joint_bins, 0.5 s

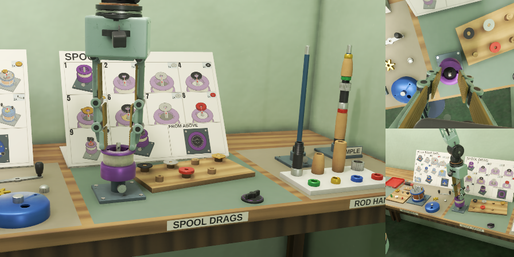R joints 41 45 118 0 17 -20, 536 -440 904, 0 0 -100, -36 -93 0, 47. Torso joints 221. Camera -459 -206 1170, 90 -36 -23, -36 -93 4

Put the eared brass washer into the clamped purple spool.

130 125 122 128 137 126 68 128
